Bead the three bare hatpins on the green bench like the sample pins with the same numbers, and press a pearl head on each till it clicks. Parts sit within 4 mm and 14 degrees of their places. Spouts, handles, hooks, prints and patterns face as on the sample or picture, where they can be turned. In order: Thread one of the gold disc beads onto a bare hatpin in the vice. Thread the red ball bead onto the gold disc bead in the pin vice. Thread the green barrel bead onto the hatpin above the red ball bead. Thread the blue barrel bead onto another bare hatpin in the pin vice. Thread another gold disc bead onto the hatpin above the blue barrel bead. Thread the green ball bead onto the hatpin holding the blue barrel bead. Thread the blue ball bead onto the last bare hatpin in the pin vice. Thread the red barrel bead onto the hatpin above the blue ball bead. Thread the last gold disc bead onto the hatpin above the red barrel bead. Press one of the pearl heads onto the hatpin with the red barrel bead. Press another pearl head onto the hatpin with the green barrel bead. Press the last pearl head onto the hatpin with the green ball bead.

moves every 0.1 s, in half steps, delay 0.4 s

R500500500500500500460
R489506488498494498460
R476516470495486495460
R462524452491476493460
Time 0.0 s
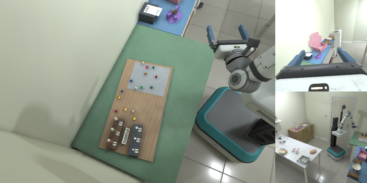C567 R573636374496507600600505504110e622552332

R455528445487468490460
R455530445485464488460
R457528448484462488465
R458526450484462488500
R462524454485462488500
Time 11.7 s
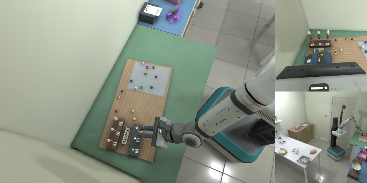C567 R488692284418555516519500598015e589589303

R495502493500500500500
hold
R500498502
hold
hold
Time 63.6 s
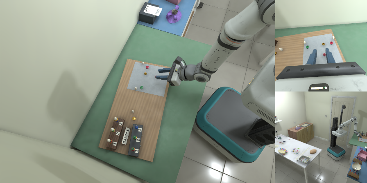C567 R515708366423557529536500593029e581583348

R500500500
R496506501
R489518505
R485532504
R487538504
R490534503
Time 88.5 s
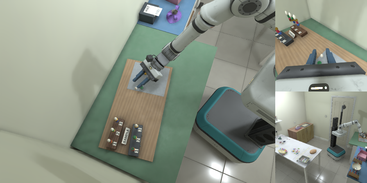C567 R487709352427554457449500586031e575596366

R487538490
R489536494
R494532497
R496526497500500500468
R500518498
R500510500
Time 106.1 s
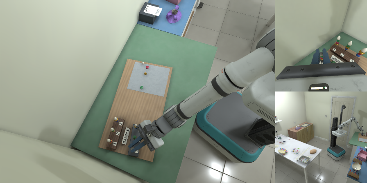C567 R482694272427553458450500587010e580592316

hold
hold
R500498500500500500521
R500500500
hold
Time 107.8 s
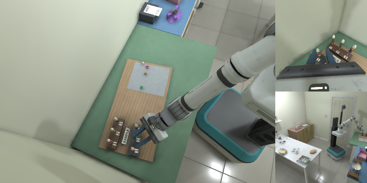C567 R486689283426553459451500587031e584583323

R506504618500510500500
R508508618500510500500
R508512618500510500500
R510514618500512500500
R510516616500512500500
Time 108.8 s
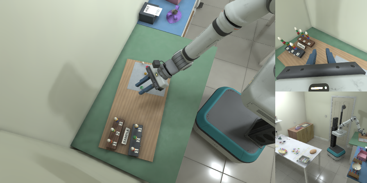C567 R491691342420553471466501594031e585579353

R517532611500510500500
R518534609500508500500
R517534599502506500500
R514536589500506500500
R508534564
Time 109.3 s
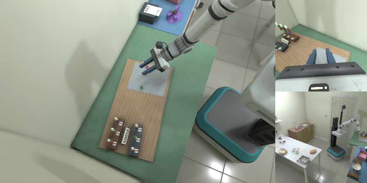C567 R495698370419554478474501597031e584583370

R503530541500502500500
R500518518
hold
hold
hold
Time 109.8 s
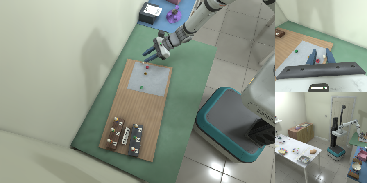C567 R498706389418554481477500597031e584591382

hold
R492512497
R484526496
R482538496
R488538496
R494532497
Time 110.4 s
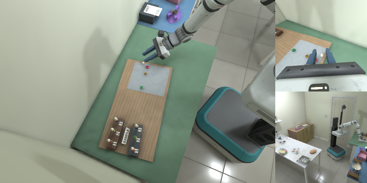C567 R498708390418554481478500597031e583592383

R498526500500500500469
R498518500
R500510500
hold
hold
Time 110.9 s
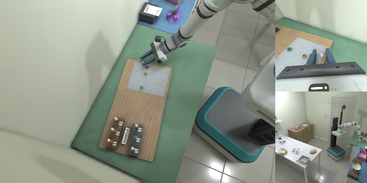C567 R495716389418554481478500597031e579600383

hold
hold
hold
hold
R499474496
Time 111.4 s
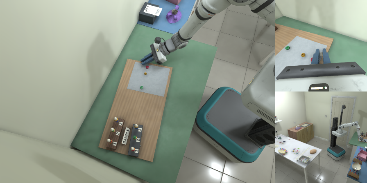C567 R495718389418554481478500597010e578601384

R498450486
R493430459500498500500
R492432428500496500500
R487438403500494500500
R487446389500492500500
R484454383500490500500
R484460383500488500500
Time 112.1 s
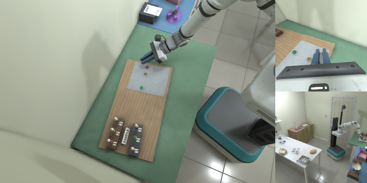C567 R494706382418554480477500597010e581591377

R484466381500488500500
R486468381500488500500
R484472379498488500500
R484474379498488500500
R484478379500488502500
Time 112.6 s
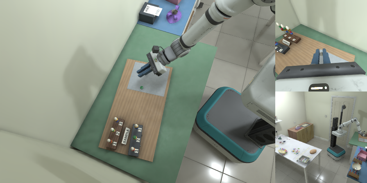C567 R490695353420554474469500595010e583582360

R486480379500486502500
R486482379500488500500
R486486377500488500500
R486490377500490500500
R490496382498490500500
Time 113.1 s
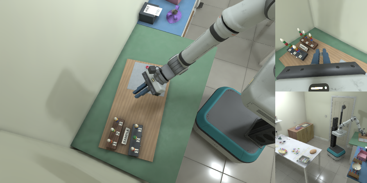C567 R486689323423553465459500591010e583580344

R492502392498492500500
R497510405
R503516432500498500500
R510520459
R508512483
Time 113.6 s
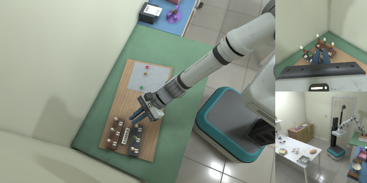C567 R483687293426554459451501587010e583583329

R505506495
hold
hold
hold
R500502500
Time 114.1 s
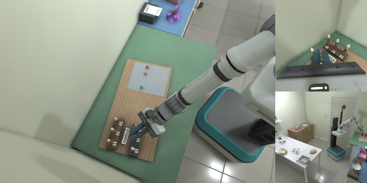C567 R484691283427553458451501587010e582586323

R500506502
R498510502
R498512500
R500510500
R502510500
R502508500
hold
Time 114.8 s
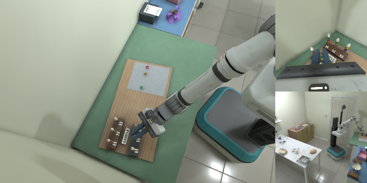C567 R484692284427554458451501587010e581587323

hold
hold
R500510502502500498500
R500522502503500496500
R502532502505500495500
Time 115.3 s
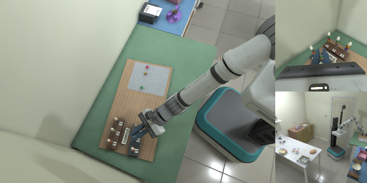C567 R484694283427553458450501587010e581588323

R502540502505500493500
R502548502505500491500
R504552503506500489500
hold
hold
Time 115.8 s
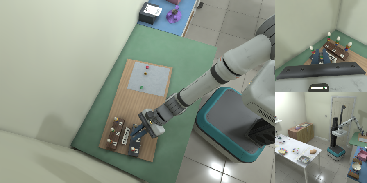C567 R484694283427553458450500587010e580588323

R502530502503500492500
R500512502503500496500
R500502502502502498500
R500496502502502500500
R500494502
R500494502500500500500
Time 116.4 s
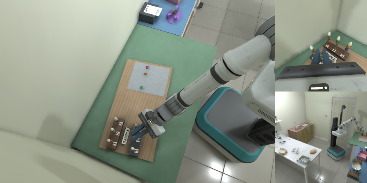C567 R484694283427553457450501586010e581588323

hold
hold
R500498502500500502521
R500500502
hold
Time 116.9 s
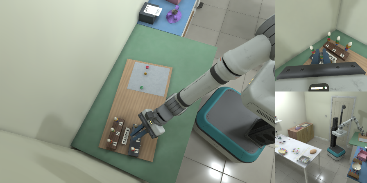C567 R484694283427554458450501587010e581588323

hold
hold
hold
hold
hold
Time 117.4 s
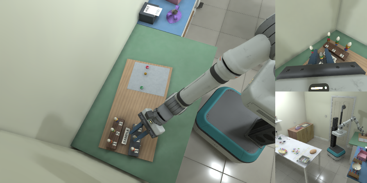C567 R484694284427553458450500587031e581588323

R515490508
R530478518
R549462529
R558456534500500500539
R562454535
R556458532
R543468524
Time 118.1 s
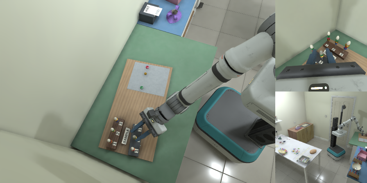C567 R487692286427553458450500587031e584583325

R530476518
R517488510
hold
hold
hold
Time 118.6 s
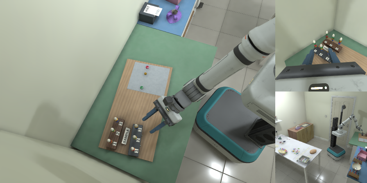C567 R501682293427553458450500587057e593571330

hold
hold
hold
hold
hold
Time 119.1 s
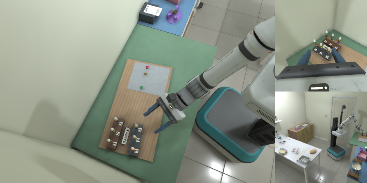C567 R502681294427553458450500587070e594570330

hold
hold
hold
hold
hold
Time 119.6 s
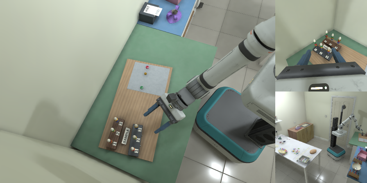C567 R502681294427553458450500587070e594571330

done
